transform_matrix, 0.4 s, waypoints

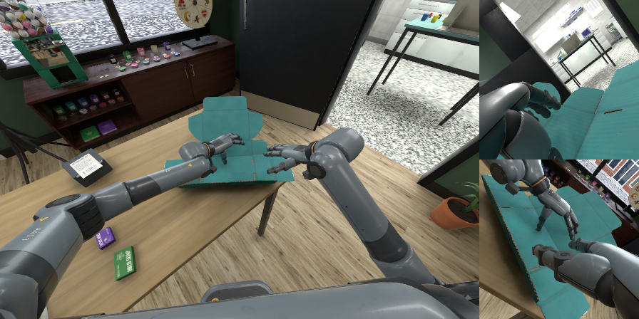R 455 -200 153, -2 -1 -100, 87 50 -3, 55, tips 75 74 95, 33 140 100, 6 152 102, -22 146 96. L 663 -30 45, 30 -37 -88, -55 68 -48, 96, tips 17 13 122, 29 -106 123, 6 -107 125, -18 -107 121. Base. Head -6 50. Camera 122 -6 642, 64 -6 -77, -10 -100 0
right matrix: -0.499 0.866 -0.025 0.455 0.867 0.498 -0.015 -0.200 0.000 -0.029 -1.000 0.153; gripper: 0.055; thumb: 0.075 0.074 0.095; index: 0.033 0.140 0.100; middle: 0.006 0.152 0.102; ring: -0.022 0.146 0.096
left matrix: -0.777 -0.552 0.302 0.663 -0.629 0.683 -0.370 -0.030 -0.002 -0.478 -0.878 0.045; gripper: 0.096; thumb: 0.017 0.013 0.122; index: 0.029 -0.106 0.123; middle: 0.006 -0.107 0.125; ring: -0.018 -0.107 0.121
base: 0.000 0.000 0.000
head: -0.098 0.880

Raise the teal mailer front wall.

right matrix: -0.508 0.861 -0.023 0.458 0.861 0.508 -0.008 -0.200 0.004 -0.024 -1.000 0.151; gripper: 0.096; thumb: 0.018 -0.012 0.123; index: 0.029 0.106 0.123; middle: 0.006 0.110 0.125; ring: -0.018 0.107 0.121
left matrix: -0.778 -0.541 0.319 0.664 -0.628 0.668 -0.399 -0.033 0.003 -0.511 -0.860 0.030; gripper: 0.089; thumb: 0.022 0.004 0.124; index: 0.029 -0.105 0.123
base: 0.000 0.000 0.001
